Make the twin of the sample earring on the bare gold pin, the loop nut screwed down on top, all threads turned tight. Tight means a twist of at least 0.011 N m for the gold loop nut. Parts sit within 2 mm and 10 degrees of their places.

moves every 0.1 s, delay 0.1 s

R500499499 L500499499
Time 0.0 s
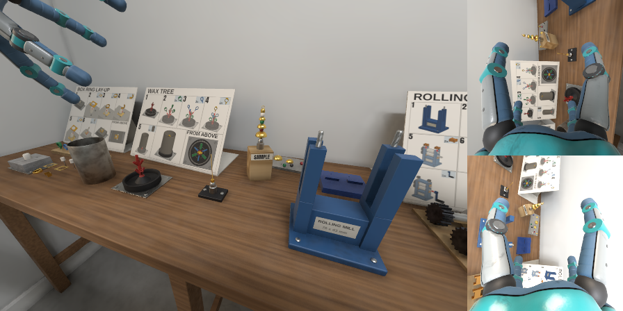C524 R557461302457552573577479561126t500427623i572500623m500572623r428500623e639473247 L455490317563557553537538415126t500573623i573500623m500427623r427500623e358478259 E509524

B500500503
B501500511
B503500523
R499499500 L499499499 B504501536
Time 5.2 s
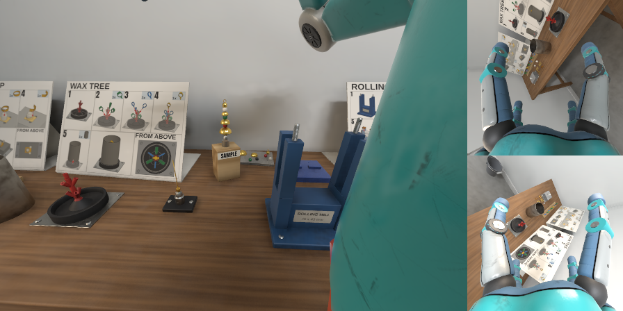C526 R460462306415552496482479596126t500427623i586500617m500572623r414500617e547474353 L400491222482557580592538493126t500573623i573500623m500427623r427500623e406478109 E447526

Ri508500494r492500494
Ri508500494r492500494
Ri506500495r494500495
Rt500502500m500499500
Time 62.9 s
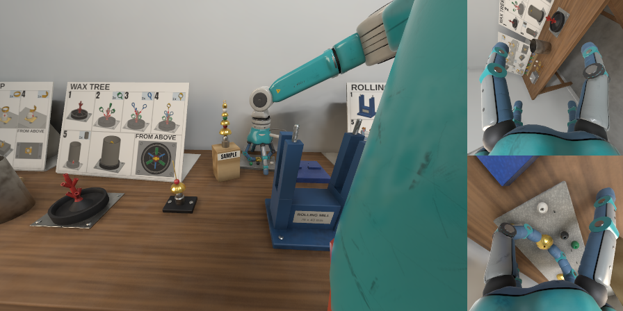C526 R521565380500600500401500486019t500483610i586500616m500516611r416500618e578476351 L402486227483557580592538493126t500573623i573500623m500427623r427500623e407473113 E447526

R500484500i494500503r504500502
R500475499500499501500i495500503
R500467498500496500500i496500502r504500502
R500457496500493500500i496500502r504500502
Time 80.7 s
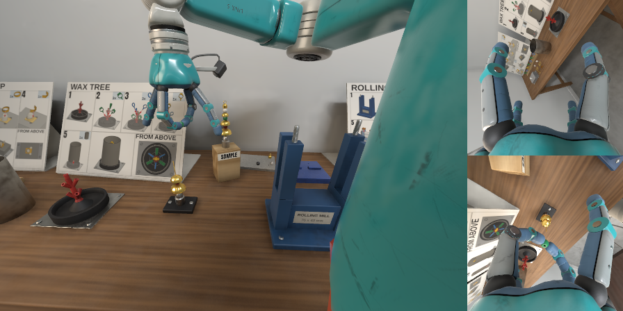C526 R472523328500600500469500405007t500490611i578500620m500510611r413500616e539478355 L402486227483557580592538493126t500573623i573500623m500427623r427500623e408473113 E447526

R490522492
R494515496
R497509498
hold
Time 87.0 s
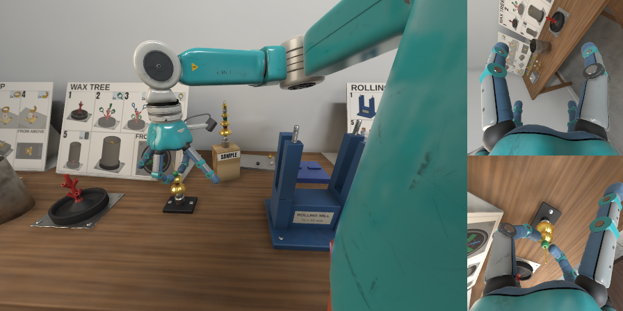C526 R468545326500600500470500405021t500483611i595500610m500517611r404500609e537490352 L402486227483557580592538493126t500573623i573500623m500427623r427500623e407473113 E447526

R501479500t500498500
R501471500i502500498
R501462502
R502456505
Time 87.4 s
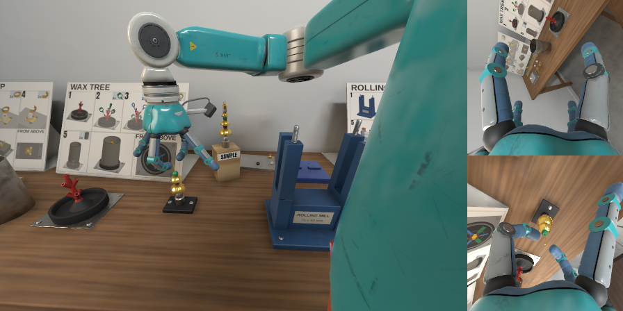C526 R468534327500600500470500405024t500481612i594500610m500519611r404500609e537484354 L402486227483557580592538493126t500573623i573500623m500427623r427500623e407473113 E447526

R504452512500501501500
R507451519501502501500
R510453525503503503500
R513456530505503506500
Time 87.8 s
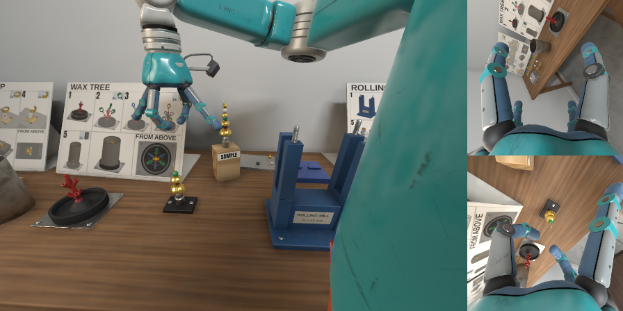C526 R471514334497600502467501406025t500481612i594500610m500519611r404500609e541473356 L402486227483557580592538493126t500573623i573500623m500427623r427500623e407473113 E447526

R517461535508503508500
R519465538510503510500
R522471540512503510500
R524476542513503509500
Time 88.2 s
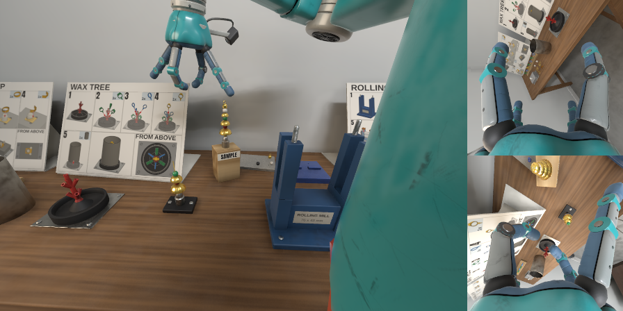C526 R478499351484597516462509408025t500481612i594500610m500519611r404500609e557464356 L402486227483557580592538493126t500573623i573500623m500427623r427500623e407473113 E447526

R525483544513504507500
R526489545513504505500
R526500545508504502500
R524512544502504499500
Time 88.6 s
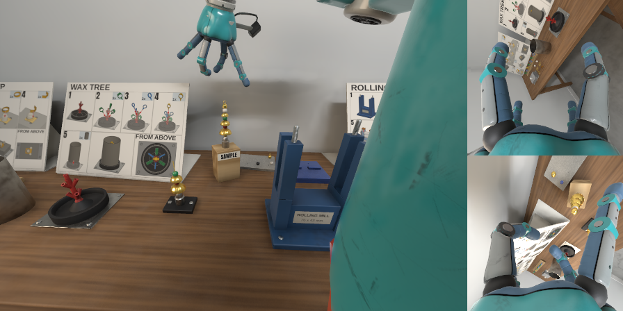C526 R489495370478592532456520412025t500481612i594500610m500519611r404500609e572458352 L402486227483557580592538493126t500573623i573500623m500427623r427500623e407473113 E447526

R519526538496504495500
R514538531491504493500
R508546523488504493500
R505550517486504493500
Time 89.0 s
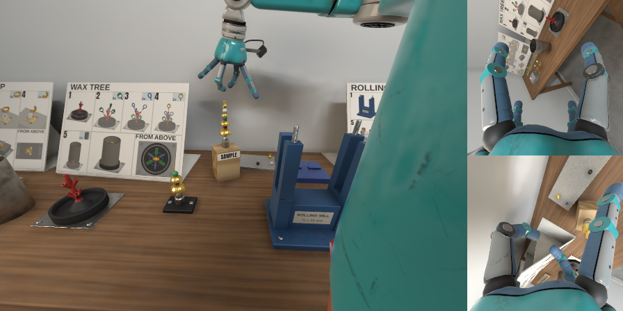C526 R495510384488597522453514413025t500481612i594500610m500519611r404500609e572464353 L402486227483557580592538493126t500573623i573500623m500427623r427500623e407473113 E447526

R503552511486503493500
R502553508487503494500
R501553505490503495500
R501551504493503496500
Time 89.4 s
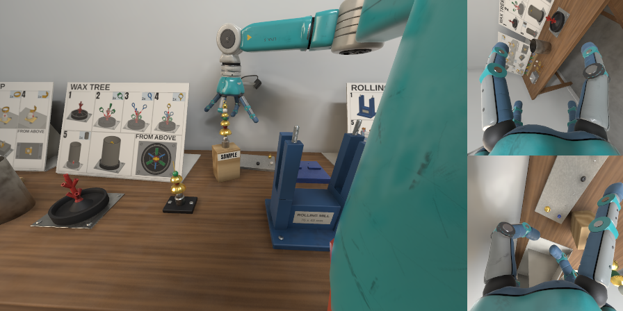C526 R496534388498600504450502414025t500481612i594500610m500519611r404500609e563475355 L402486227483557580592538493126t500573623i573500623m500427623r427500623e408473113 E447526

R501546502496502498500
R501540501498502499500
R501531501
R501524500501501500500
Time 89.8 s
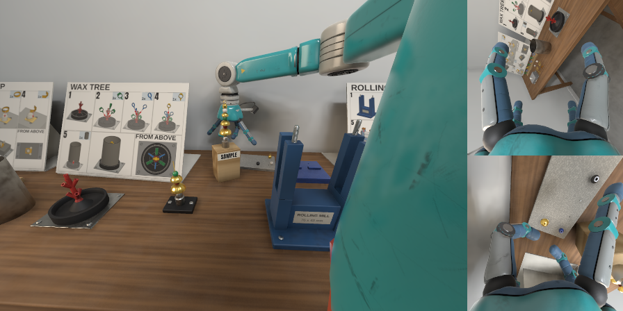C526 R496553389500600499447500415025t500481612i594500610m500519611r404500609e559484354 L402486227483557580592538493126t500573623i573500623m500427623r427500623e408473113 E447526

R500514500
R500506499
R500501500
R501501500
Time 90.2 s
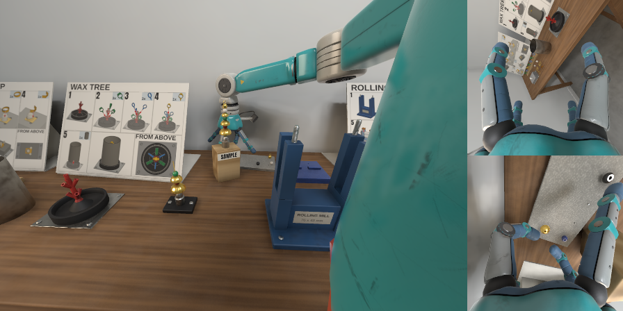C526 R496556388500600500447500415025t500481612i594500610m500519611r404500609e559487354 L402486227483557580592538493126t500573623i573500623m500427623r427500623e407473113 E447526

hold
R500501500
hold
R500501499
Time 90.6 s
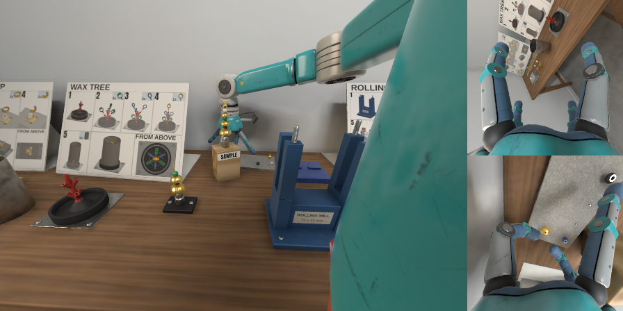C526 R496557389500600500447500415025t500481612i594500610m500519611r404500609e558487354 L402486227483557580592538493126t500573623i573500623m500427623r427500623e407473113 E447526

hold
hold
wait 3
R501503500
R501508500
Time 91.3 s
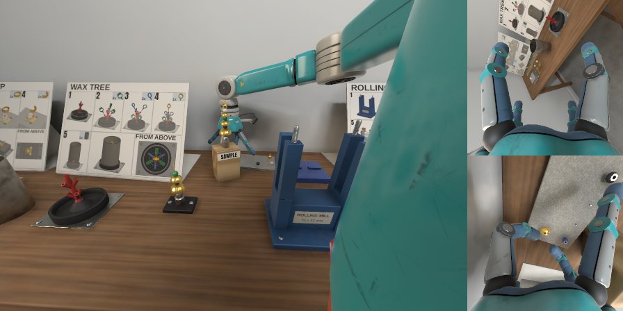C526 R496557388500600500447500415025t500481612i594500610m500519611r404500609e558487354 L402486227483557580592538493126t500573623i573500623m500427623r427500623e407473113 E447526

R500512500
R500511499
R501510499
R501508500
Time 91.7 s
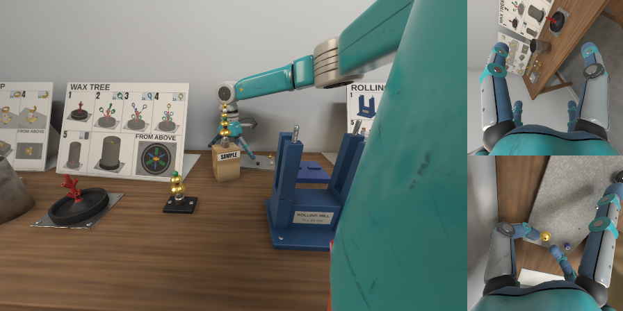C526 R496562388500600500447500415025t500481612i594500610m500519611r404500609e557490353 L402486227483557580592538493126t500573623i573500623m500427623r427500623e407473113 E447526

R501506500
R500503499
R500501499
R500501499
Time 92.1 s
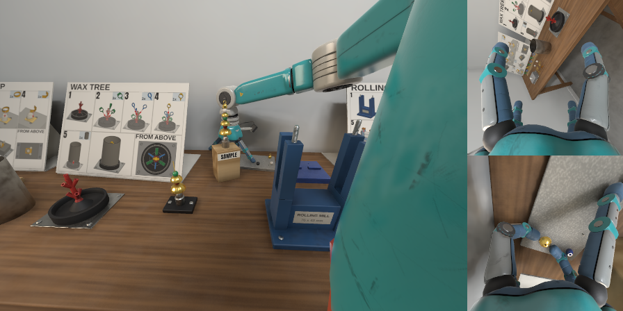C526 R496565388500600500447500415024t500481611i594500610m500519611r404500609e557491353 L402486227483557580592538493126t500573623i573500623m500427623r427500623e407473113 E447526

Rt500505500i502500498m500496500
Rm500495500
Rt500505500
Rt500504500m500495500
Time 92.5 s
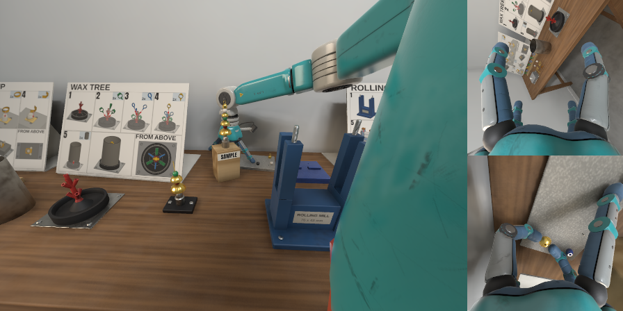C526 R496565388500600500447500415015t500486611i594500611m500515611r404500609e557491353 L402486227483557580592538493126t500573623i573500623m500427623r427500623e407473113 E447526

Rt500504500m500496500
Rt500500501m500500501
Rt500500499i502500498m500497498
R501501500t500502497i499500500m500494496r503500502
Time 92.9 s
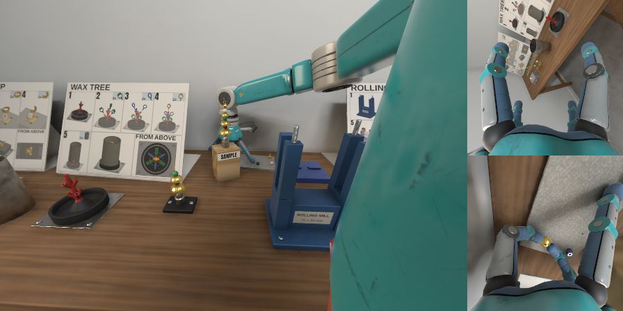C526 R496565388500600500447500415013t500487611i594500611m500514611r404500609e557491353 L402486227483557580592538493126t500573623i573500623m500427623r427500623e407473113 E447526

Rt500504497i496500503m500492495r506500505
Ri494500504
Ri494500505r505500504
Ri494500505r505500504
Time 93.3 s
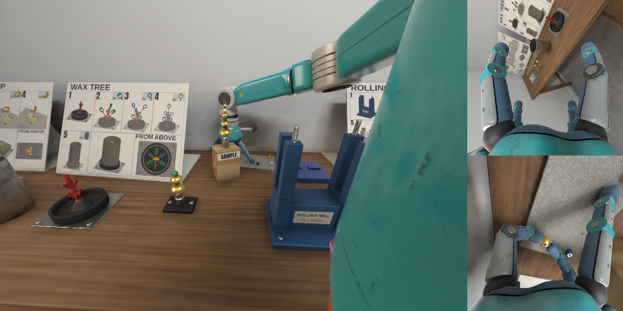C526 R496565388501600500447500415013t500487610i591500613m500513610r409500613e556491353 L402486227483557580592538493126t500573623i573500623m500427623r427500623e407473113 E447526

Rt500505497r505500504
R500499501i494500505r506500504
R500494500
R500486500r502500501
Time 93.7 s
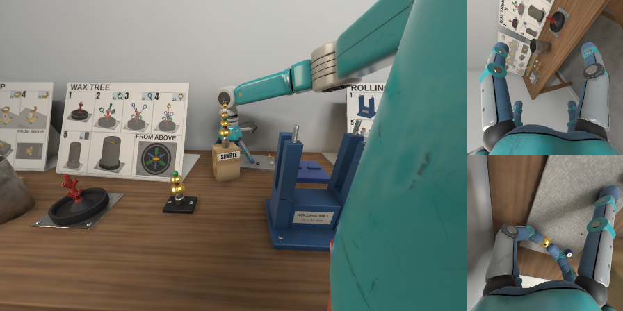C526 R496564388501600500447500415013t500487610i589500615m500513610r416500618e557491353 L402486227483557580592538493126t500573623i573500623m500427623r427500623e407473113 E447526

R500475500r503500501
R500466500m500492495r503500502
R500457499500499501500r504500502
R500450498501498501500r505500502
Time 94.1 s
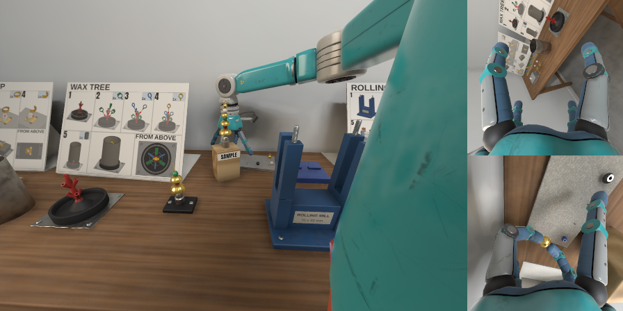C526 R496551388500600500447500415013t500487610i584500618m500513610r419500619e560484354 L402486227483557580592538493126t500573623i573500623m500427623r427500623e407473113 E447526

R501445497504498502500i501500499r502500501
R500443495508497504500r503500501
R500443493511497505500r503500501e521466498
R499443492513497506500e521467496
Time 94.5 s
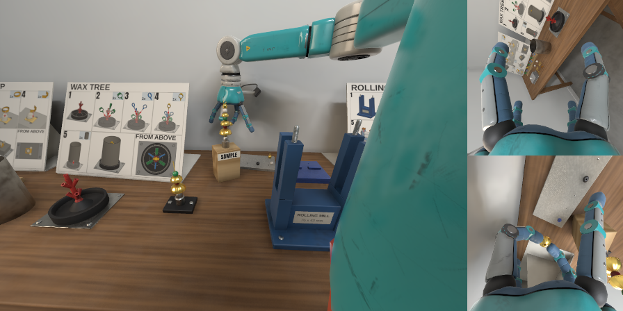C526 R496528387495599511450507413013t500487610i581500620m500513610r423500621e567471354 L402486227483557580592538493126t500573623i573500623m500427623r427500623e407473113 E447526

R499444490514497507500
R498444489515497507500
R497445486514497507500
R495447483512497507500
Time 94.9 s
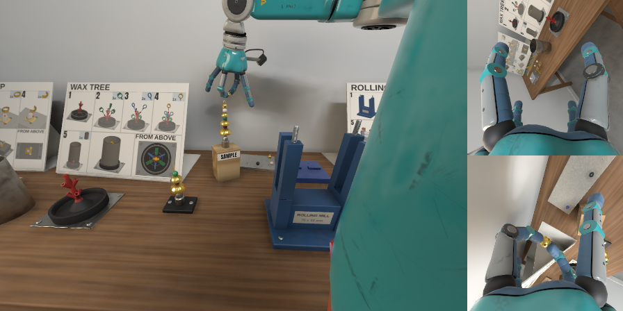C526 R495504383483594531453520414013t500487610i581500620m500513610r425500622e575460351 L402486227483557580592538493126t500573623i573500623m500427623r427500623e407473113 E447526

R492450477508496505500
R489455472504496504500
R483466464498496501500
R479481457492496498500
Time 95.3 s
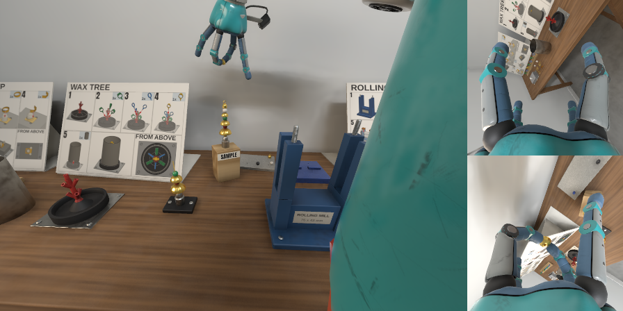C526 R488485368476591535457522413013t500487610i581500620m500513610r425500622e573455351 L402486227483557580592538493126t500573623i573500623m500427623r427500623e407473113 E447526

R477500455488496496500
R478516457487496494500
R480528459486497492500
R482534462486497490500
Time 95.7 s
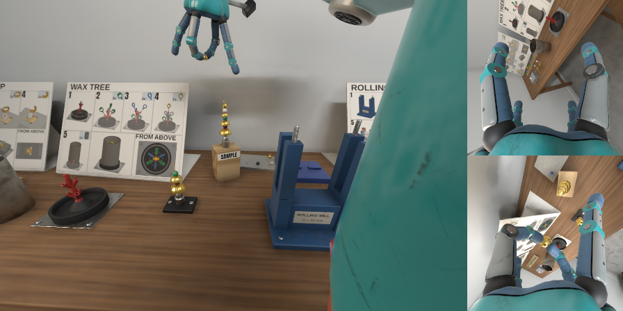C526 R480493350485598516463509408013t500487610i581500620m500513610r425500622e558461355 L402486227483557580592538493126t500573623i573500623m500427623r427500623e407473113 E447526

R483538465488497490500
R484541467490497491500
R485543469492497492500
R486543471494498494500
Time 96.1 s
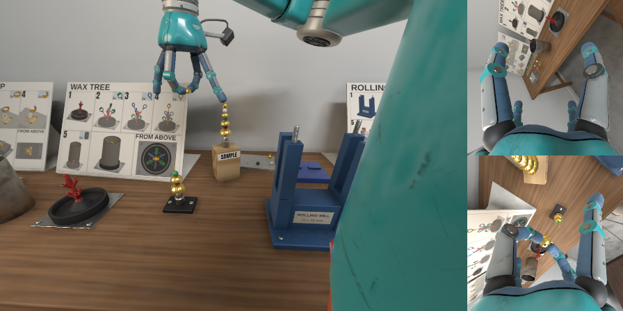C526 R473511335498600502468501405013t500487610i581500620m500513610r425500622e544471356 L402486227483557580592538493126t500573623i573500623m500427623r427500623e408473113 E447526

R487540475497498497500
R489536479499498499500
R492529485
R495524490
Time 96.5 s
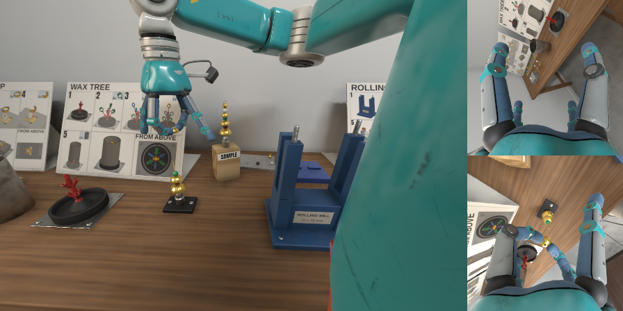C526 R469525328500600500470500405013t500487610i581500620m500513610r425500622e537480354 L402486227483557580592538493126t500573623i573500623m500427623r427500623e408473113 E447526

R497516495
R499508498500500500500
R500502499
hold
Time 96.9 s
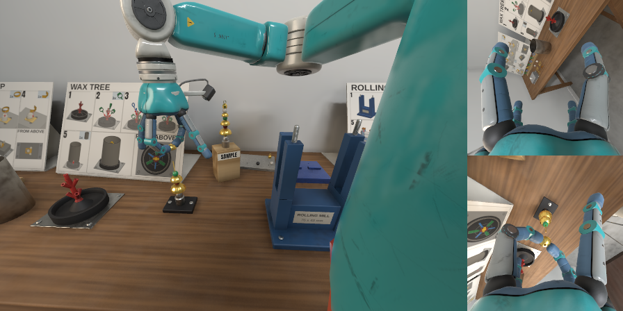C526 R468530326500600500470500405013t500487610i581500620m500513610r425500622e536483354 L402486227483557580592538493126t500573623i573500623m500427623r427500623e407473113 E447526

R501499500
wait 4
R500500500
R500502499
R500504499
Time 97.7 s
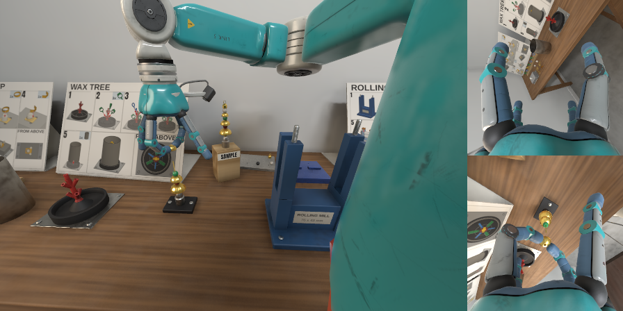C526 R468530327500600500470500405013t500487610i581500620m500513610r425500622e536483354 L402486227483557580592538493126t500573623i573500623m500427623r427500623e407473113 E447526

R501505499
R501505499
R501505499
R500505499
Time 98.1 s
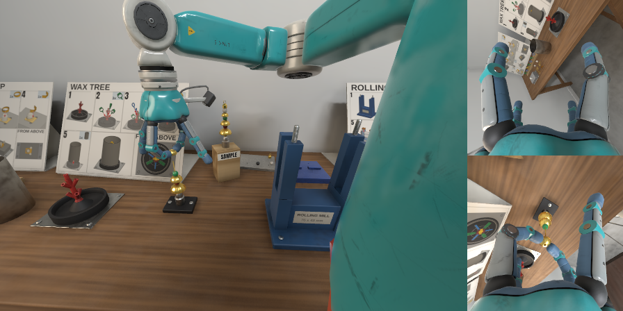C526 R468533326500600500470500405013t500487610i581500620m500513610r425500622e536485354 L402486227483557580592538493126t500573623i573500623m500427623r427500623e407473113 E447526

R500504499
R500503500
R501503500
R501502500
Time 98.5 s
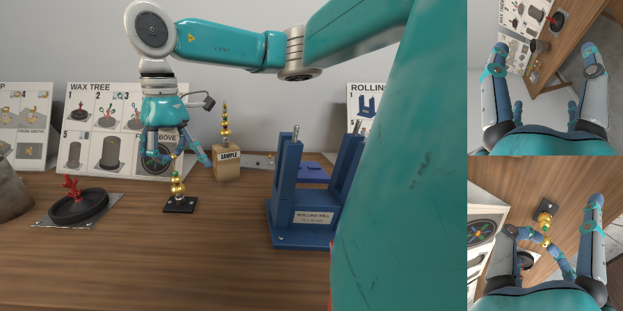C526 R468535326500600500470500405013t500487610i581500620m500513610r425500622e536486353 L402486227483557580592538493126t500573623i573500623m500427623r427500623e407473113 E447526

R501501499
R500501499
R500502500
R501503500
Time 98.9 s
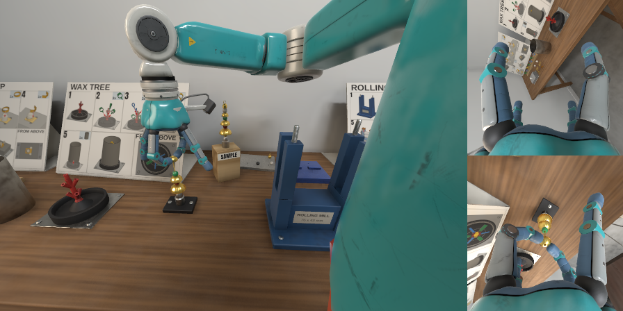C526 R468536326500600500470500405013t500487610i581500620m500513610r425500622e536486353 L402486227483557580592538493126t500573623i573500623m500427623r427500623e407473113 E447526

R501504500
R501505500
R501505500
R501504500
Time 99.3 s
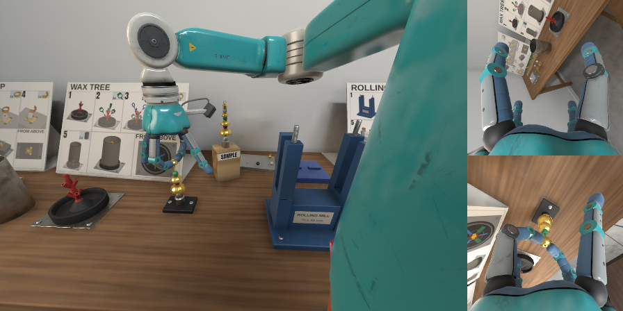C526 R468539326500600500470500405012t500487610i581500620m500513610r425500622e537487353 L402486227483557580592538493126t500573623i573500623m500427623r427500623e407473113 E447526

R501504500
R501505500
R501505500
R501504500
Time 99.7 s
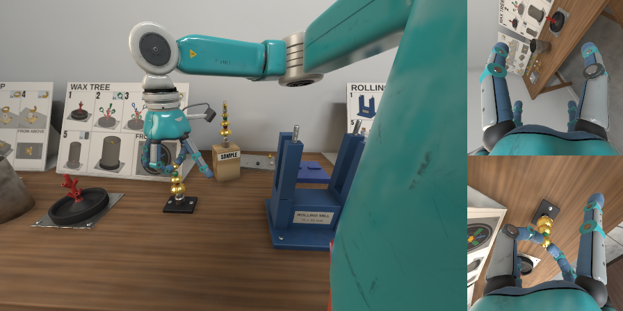C526 R468541326500600500470500405012t500487610i581500620m500513610r425500622e537489353 L402486227483557580592538493126t500573623i573500623m500427623r427500623e408473113 E447526

R501503500
R501502500
R501502500
R501502500
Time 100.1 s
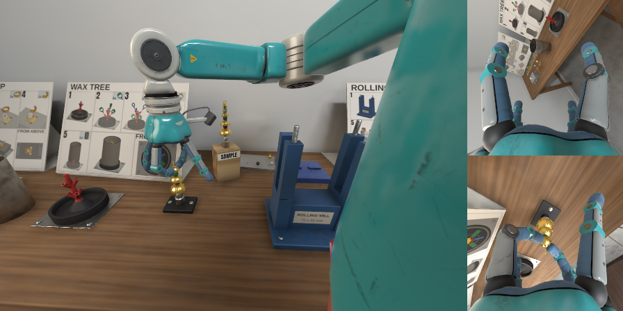C526 R468543326500600500470500405012t500487610i581500620m500513610r425500622e537489353 L402486227483557580592538493126t500573623i573500623m500427623r427500623e408473113 E447526

R501501500
R501501500
hold
hold
